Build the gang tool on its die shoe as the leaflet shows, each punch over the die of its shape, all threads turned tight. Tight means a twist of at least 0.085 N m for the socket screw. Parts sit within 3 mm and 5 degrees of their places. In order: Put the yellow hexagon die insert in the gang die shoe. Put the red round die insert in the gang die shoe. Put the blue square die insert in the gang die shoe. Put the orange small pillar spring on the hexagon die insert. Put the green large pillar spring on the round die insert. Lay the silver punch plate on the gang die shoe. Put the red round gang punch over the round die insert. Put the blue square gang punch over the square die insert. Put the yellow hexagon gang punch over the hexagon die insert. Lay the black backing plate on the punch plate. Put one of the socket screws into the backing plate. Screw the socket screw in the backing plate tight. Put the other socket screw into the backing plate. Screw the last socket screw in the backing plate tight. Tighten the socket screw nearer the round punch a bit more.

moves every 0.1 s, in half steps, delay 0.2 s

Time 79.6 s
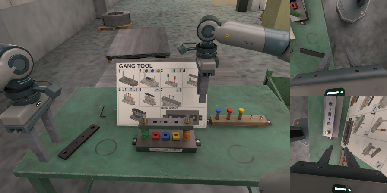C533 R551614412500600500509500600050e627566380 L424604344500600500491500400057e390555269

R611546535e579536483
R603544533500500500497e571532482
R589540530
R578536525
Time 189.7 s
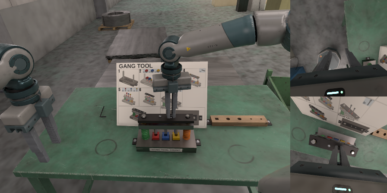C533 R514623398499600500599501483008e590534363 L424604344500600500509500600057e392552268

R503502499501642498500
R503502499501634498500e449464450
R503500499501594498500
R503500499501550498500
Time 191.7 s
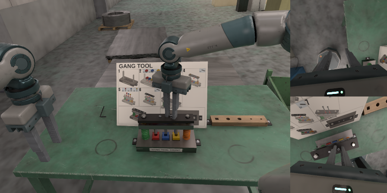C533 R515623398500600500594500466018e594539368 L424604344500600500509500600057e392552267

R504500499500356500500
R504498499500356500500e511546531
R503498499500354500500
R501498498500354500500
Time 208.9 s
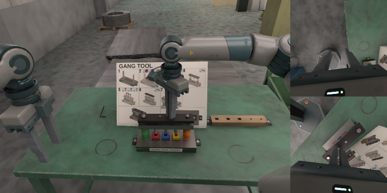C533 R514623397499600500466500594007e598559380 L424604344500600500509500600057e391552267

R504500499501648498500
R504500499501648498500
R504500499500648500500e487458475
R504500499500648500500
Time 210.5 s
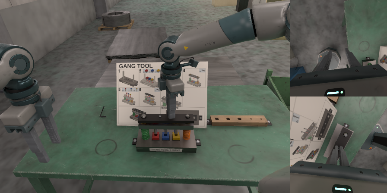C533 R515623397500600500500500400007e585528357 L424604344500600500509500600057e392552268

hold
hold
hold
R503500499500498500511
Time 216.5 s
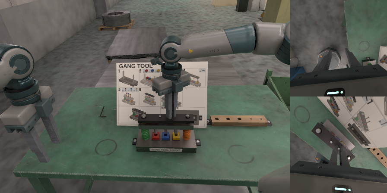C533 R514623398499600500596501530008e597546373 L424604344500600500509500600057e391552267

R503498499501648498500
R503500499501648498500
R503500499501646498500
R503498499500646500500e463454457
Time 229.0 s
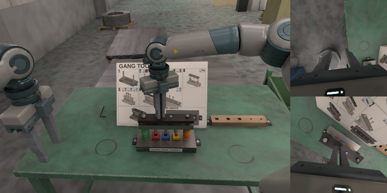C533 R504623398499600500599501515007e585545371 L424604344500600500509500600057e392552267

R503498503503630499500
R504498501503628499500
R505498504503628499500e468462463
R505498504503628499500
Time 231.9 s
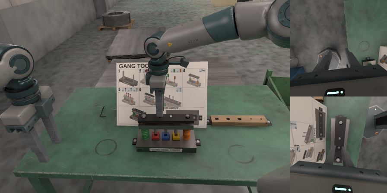C533 R506616399500600501483501402035e577528355 L424604344500600500509500600057e392552267

R599424511
R614434511501496498511
R620446513501496498500
R620454513500494500508
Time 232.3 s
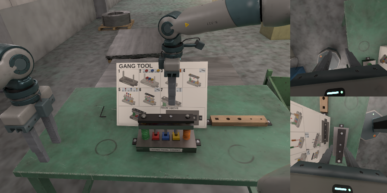C533 R521603401500600501485501401057e591523352 L424604344500600500509500600057e392552267

R614462511e597500499
R608468511498496499506e597516512
R596474509499496497500e586522515
R584480508499496497504
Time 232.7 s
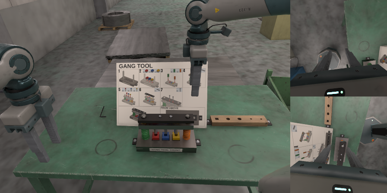C533 R540596403500600501488501401071e609521351 L424604344500600500509500600057e391552267

R571486508
R557490505e545514504
R543496503e536516507
R529504501
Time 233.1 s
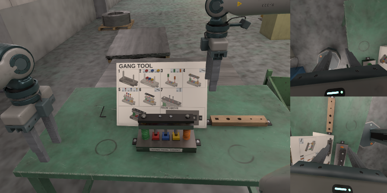C533 R553593404500600500489500401075e620524351 L424604344500600500509500600057e391552267

R518506502
R509504499500498500500
hold
hold
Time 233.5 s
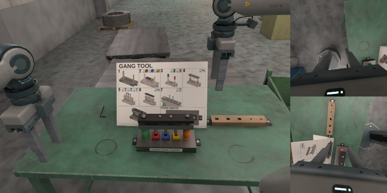C533 R557594405501600500490500401075e624526352 L424604344500600500509500600057e391552267

hold
hold
hold
hold
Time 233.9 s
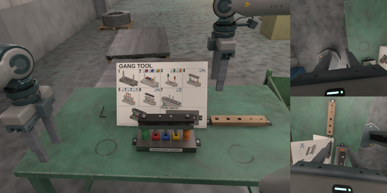C533 R557594405501600500490500400075e624526352 L424604344500600500509500600057e391552267

R503500499
hold
hold
hold
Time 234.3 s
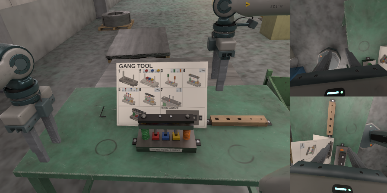C533 R557594405501600500490500400075e624526352 L424604344500600500509500600057e391552267

done
